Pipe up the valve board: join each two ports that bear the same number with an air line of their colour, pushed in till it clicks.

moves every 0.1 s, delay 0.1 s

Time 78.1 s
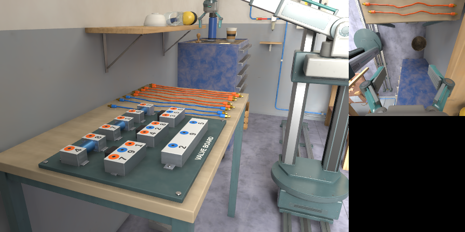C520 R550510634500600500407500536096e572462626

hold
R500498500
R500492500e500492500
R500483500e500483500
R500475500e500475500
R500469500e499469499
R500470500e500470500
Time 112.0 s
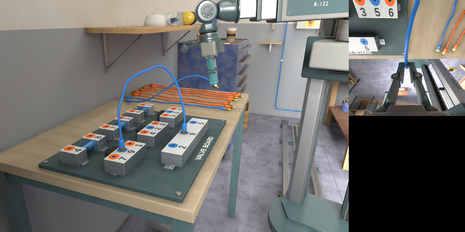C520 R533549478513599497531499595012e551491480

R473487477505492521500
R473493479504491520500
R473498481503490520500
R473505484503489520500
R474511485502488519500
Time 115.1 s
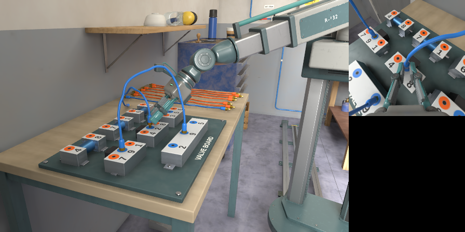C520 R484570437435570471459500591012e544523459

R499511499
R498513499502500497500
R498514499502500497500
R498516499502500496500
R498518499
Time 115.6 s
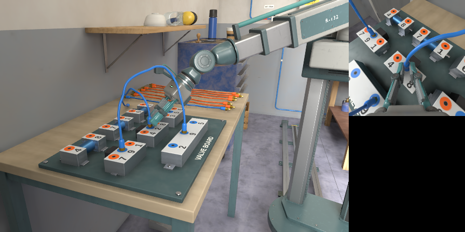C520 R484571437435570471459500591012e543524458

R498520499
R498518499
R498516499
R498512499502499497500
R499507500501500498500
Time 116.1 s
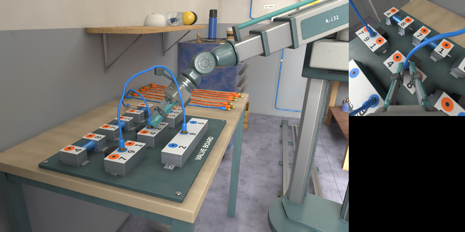C520 R484572436435570471459500591012e544525458

R499502500
R500499501500500499500
R500498501
hold
hold
R500499501500500500512
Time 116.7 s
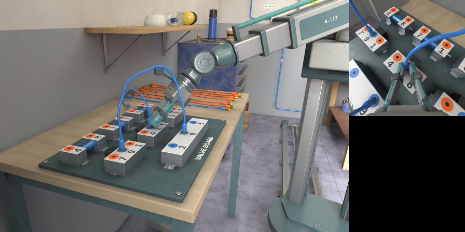C520 R484572436435571471459500591012e544524458

R501498501
R509488505
R516480509501499499500
R514479517503495495500
R505485522505490491500
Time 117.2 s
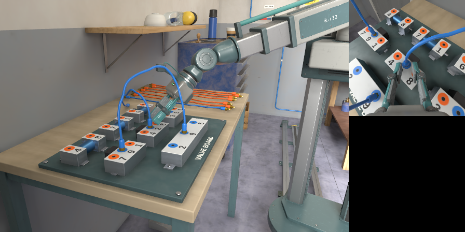C520 R486569438436571471459500591024e546521460

R496493525507486487500
R492496526508485486500
R491498526510484486500
R490498526510484486500
R489499527511484487500
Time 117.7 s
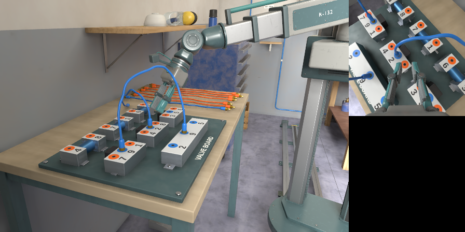C520 R486564449456584469442500581024e536512470

R489499527512485487500
R490499527513485488500
R490498527513485489500
R490498527514484489500
R489498527514484490500
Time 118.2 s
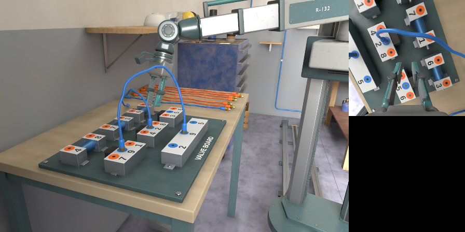C520 R482564461480595477424500565024e518506476

R488499527515484491500
R488500528515485491500
R487500528515485492500
R486500528515484493500
R485501528516484494500
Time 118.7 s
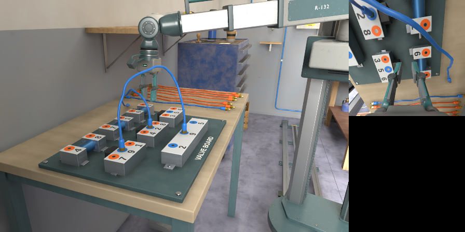C520 R477563474498600497410500544024e503504477

R484502529516484495500
R482503529517484496500
R481504530517484496500
R479506531517484497500
R476508532516484498500
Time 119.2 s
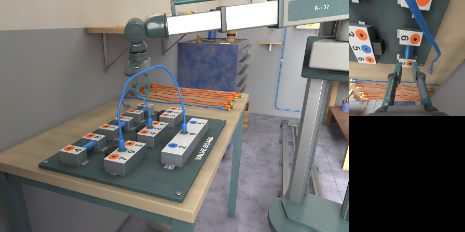C520 R469564487504598522402500520024e492506476

R472512533516484499500
R468515534516483500500
R465518534515484501500
R466518532514485502500
R471516526511487502500
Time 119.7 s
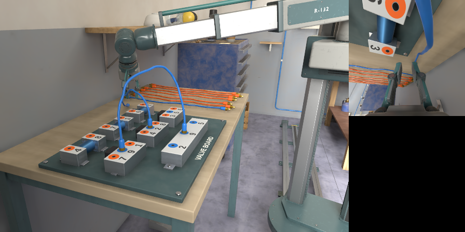C520 R457570502497589545400500494024e483515477

R478512520509490502500
R487507512505494501500
hold
hold
R500500500
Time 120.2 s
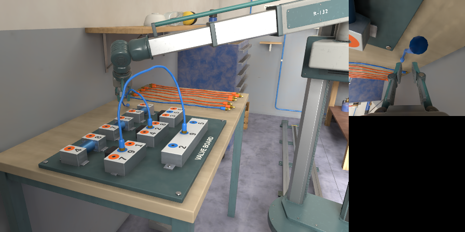C520 R448575510489583555402500481024e478522480

hold
R500501502500501500500
R502507510499505500500
R504513518498509500500
R505519522498511499500
R504521521498509499500
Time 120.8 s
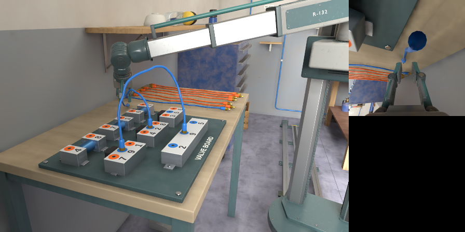C520 R448578515493584554401500487024e477524483

R503520517499506500500
R501516511499503500500
R500509506
R500504502
hold
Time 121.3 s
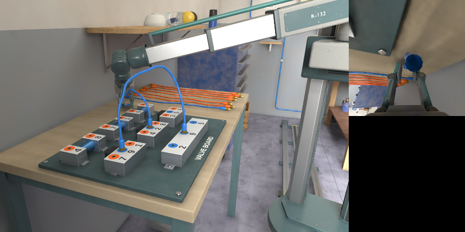C520 R449585520497585553400500495024e475531490

R500500500500501500476
hold
R500500500500500500500
hold
hold
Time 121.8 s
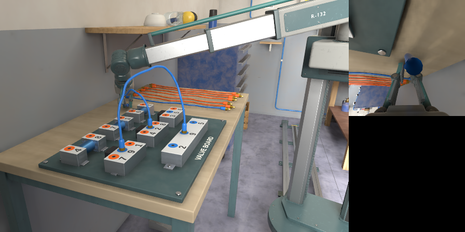C520 R449585520497585553400500495013e475531490

hold
hold
hold
R503491489499502500500
R507482476498504500500
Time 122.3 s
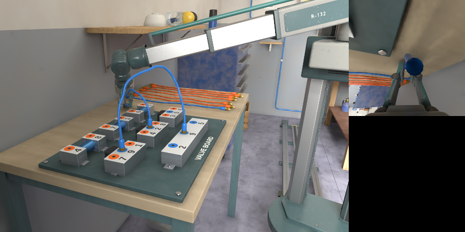C520 R450585520497585553400500495012e475531490

R515474462496508500500
R523472453494512500500
R530473449493516500500
R533475447492518501500
R536478448491520501500
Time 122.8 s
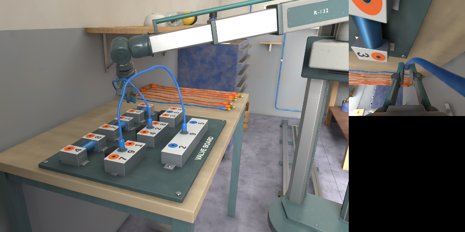C520 R458573502505589546401499511012e479520478

R537480449490521501500
R537482451490521502500
R537484452490521503500
R538485454490520504500
R538487454490520505500
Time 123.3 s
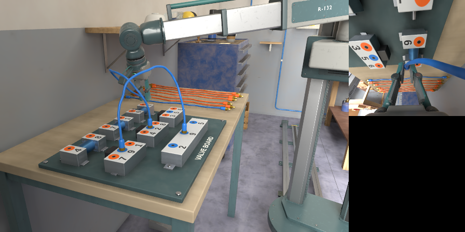C520 R474565479513595530409499542012e490509466

R538490455490520506500
R538492457489519507500
R538494458489518508500
R538496460488518509500
R538498461488517510500
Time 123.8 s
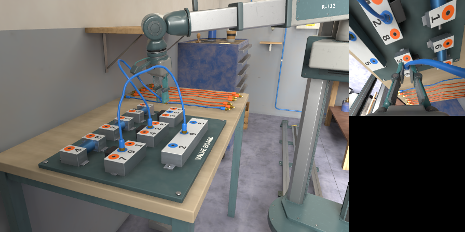C520 R493561457507599509428499569012e513502457

R538501463488516512500
R537503465489515513500
R536505467489515514500
R533506467489514515500
R530506467490514515500
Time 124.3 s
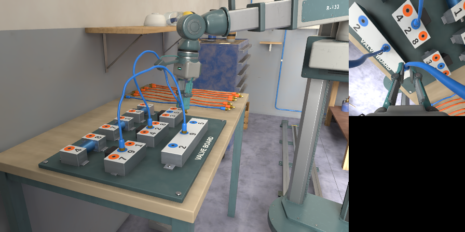C520 R508562442489599494445500584012e535502453

R524504465491513516500
R518502464491513517500
R510501463492512518500
R501499461492512518500
R491498459493511518500
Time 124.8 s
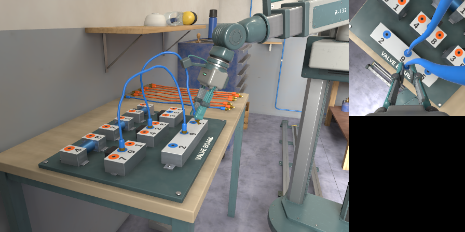C520 R516563426462591486464499593012e559506445

R481496457493511519500
R473499457494510518500
R468503460495508516500
R468507469497506512500
R473510480498503507500
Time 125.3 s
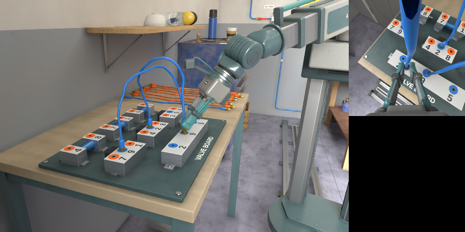C520 R506563408437576487479500598012e564513429

R483508491
hold
hold
hold
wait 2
R500505500
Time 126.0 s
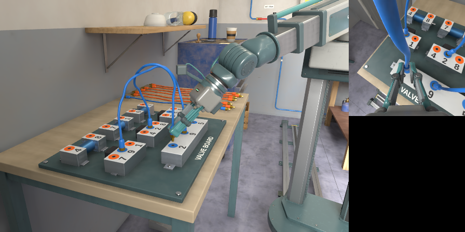C520 R500566404433573487481500598012e559517424

R500509501
R500510501
R500508501
R500507500
R500507500
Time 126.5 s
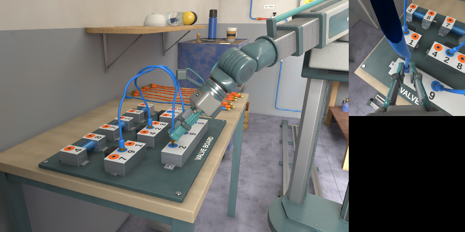C520 R500569404433573487481500598013e559520424

R500507500
R499508500500501499500
R499510500501501498500
R498511500
R498513500501500497500
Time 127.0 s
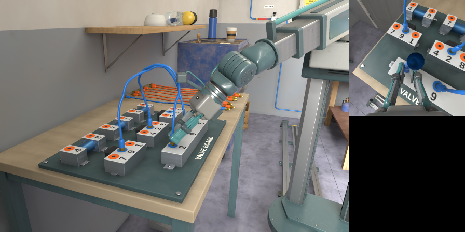C520 R500571404433573487481500598012e559522424

R497514500
R497515500501501497500
R497515500
R497516500
R497515500
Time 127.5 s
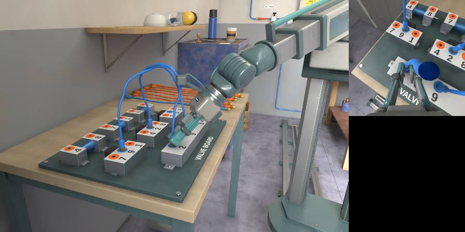C520 R500572404433573487481500598012e558523424

R498511500501500498500
R499506500501500499500
R500502500501500500500
R500499500
R500498500500500500500
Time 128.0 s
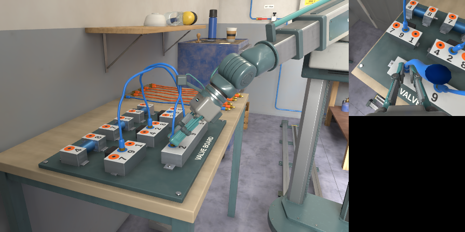C520 R500572404433573487481500598012e559523424

hold
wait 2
R501498500500500501511
R502498501
R512491503
R524483507500500499500
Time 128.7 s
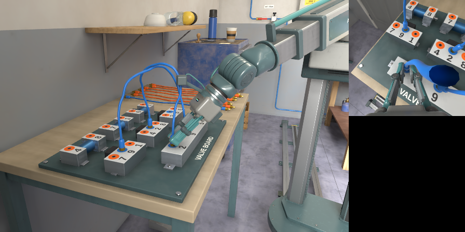C520 R501571405433573487481500598019e560522424

R534480517501502495500
R536481528502503491500
R532487540503505486500
R526493547503507482500
R521497551503508480500
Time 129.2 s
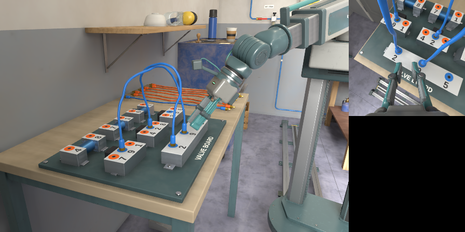C520 R515564416442581492486500599024e569513431

R519499552502508479500
R519499553502508479500
R519500554502508478500
R518501554501508479500
R516502555501508479500
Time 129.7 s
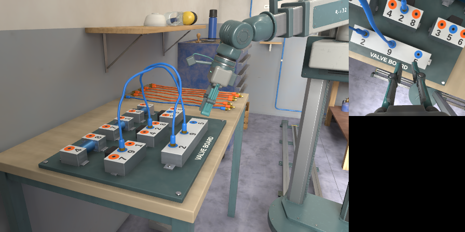C520 R524563439470595499498500600024e564505447

R515504556500508479500
R514505556500508479500
R514506557499508479500
R513507557499509479500
R512509558498509479500
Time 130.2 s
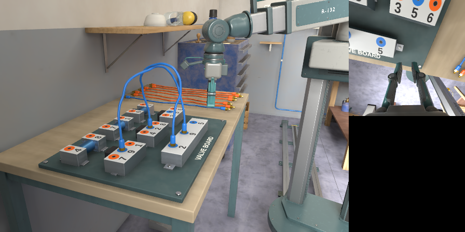C520 R531565464502600499510500599024e555504466

R511510559498509479500
R510511559497509479500
R510512560497509479500
R510512560497509480500
R509512559496509480500
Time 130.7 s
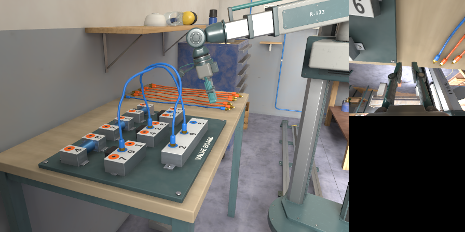C520 R537570494536593490526500597024e541512497

R509512556495508481500
R507511551495507483500
R506509543496506486500
R505507533498505489500
R503504519
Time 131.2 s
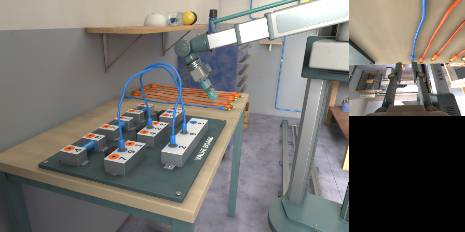C520 R541574514554581479536500593024e533520517

R501502508500501497500
hold
hold
hold
R510508496499499498500
R520515493497498496500
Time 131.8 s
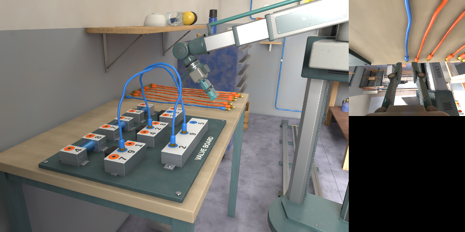C520 R541575517557579478537499593024e532523523

R524520491497498494500
R520520492498499494500
R514518495498500495500
R509514497499500496500
R505509499499500498500
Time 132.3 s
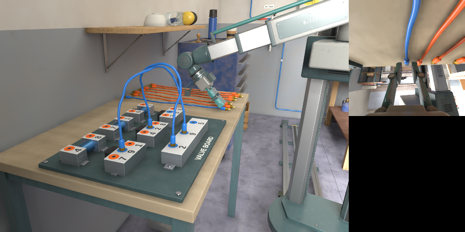C520 R549583514563573476535500594024e536532521

R502504499
hold
hold
R500500500500500500476
hold
hold
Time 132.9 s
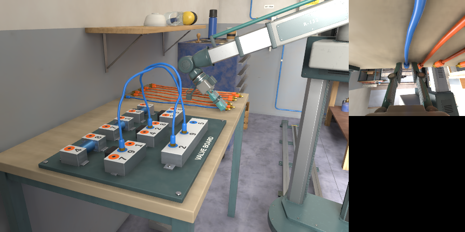C520 R551585513565572475535500594024e536535521

hold
hold
hold
hold
hold
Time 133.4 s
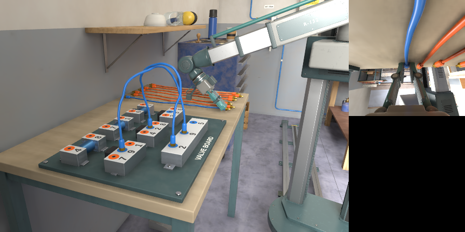C520 R551585513565572475535500594013e536535521

hold
hold
R502488494502501504500
R504476485504504509500
R504466470506508514500
R501464457506512515500
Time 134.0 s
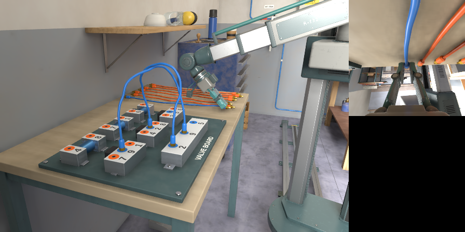C520 R551581511561575476537500593012e539530519

R496467446507515515500
R493470441507517514500
R491473438508517514500
R489475438509516514500
R486476438510513514500
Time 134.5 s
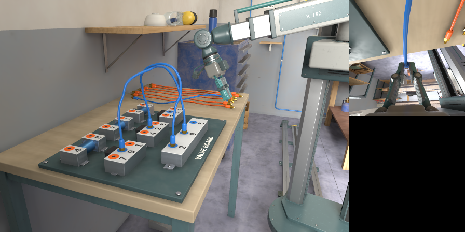C520 R549567488537590476556499583012e552510499

R483476438511511515500
R481477440512508516500
R479479443513504517500
R478484452514501518500
R477489461515499518500
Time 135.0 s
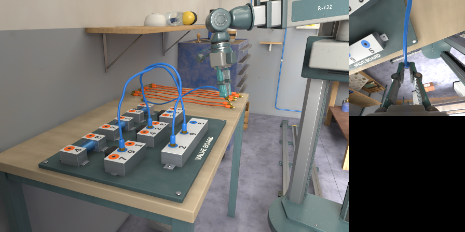C520 R542556461512599490568499573012e559497471

R478495471515497518500
R478499478515496518500
R479503484515495518500
R479505489515495518500
R479508493514494518500
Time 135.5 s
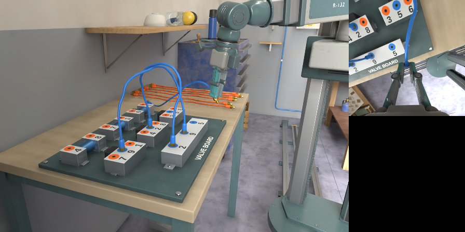C520 R531554448485598514565500576012e563495449

R480509495514494518500
R480511496514494519500
R481512497513494519500
R482514497512494518500
R484515497511495517500
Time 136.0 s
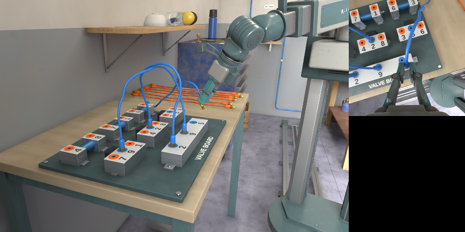C520 R522558446457584532559500581012e569505439

R489517496509496514500
R494518496507497510500
R498513497
R499507499501499502500
hold
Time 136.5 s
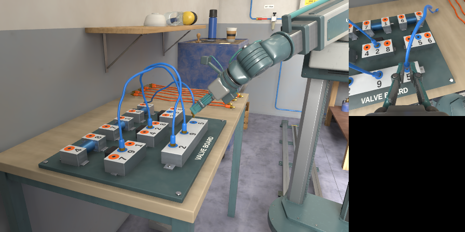C520 R517565444439569539554499584012e572518434

R500500500
hold
hold
R501505500
R502509501
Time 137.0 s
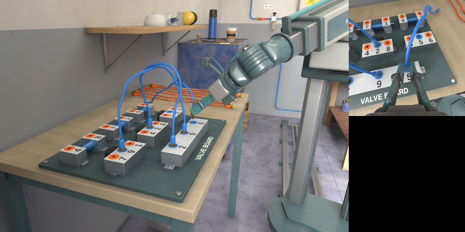C520 R517566444439569538553500585012e573519434

R502510501
R501508500
R500507500
R500507500
R500508500
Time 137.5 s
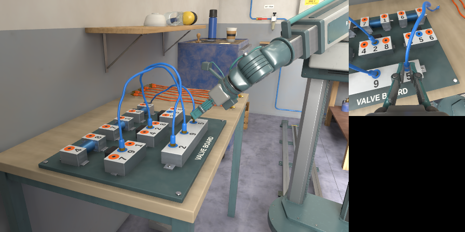C520 R518569444439569538553500585012e573521434

R500508500
R499509500499500498500
R498510500499501497500
R498512500498501496500
R498514500
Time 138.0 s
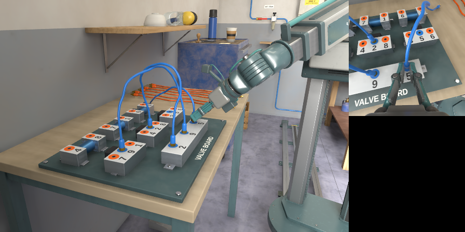C520 R518571444439569538553500585012e573523434

R498515500
R498515500
R498514500
hold
R499510500
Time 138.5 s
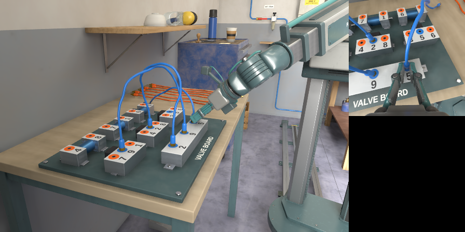C520 R518572444439569539553500585012e572524434

R500505500499500498500
R501501500500500499500
R501498500
R502497500500500500500
hold
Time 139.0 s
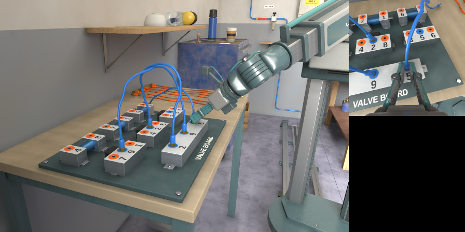C520 R518572444439569539553500585012e573524434

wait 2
R502498500500500500512
R503496499
R508485496
R510472493500499499500
R505460491498495496500
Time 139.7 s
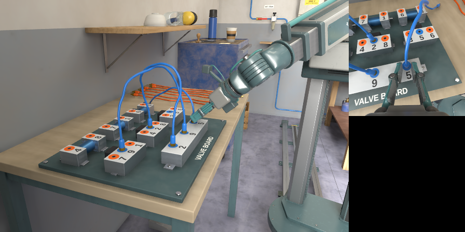C520 R519570444439569538553500585025e574522434

R497453492496491493500
R489458496495486490500
R484468502495483489500
R483477507495481488500
R484483510496480488500
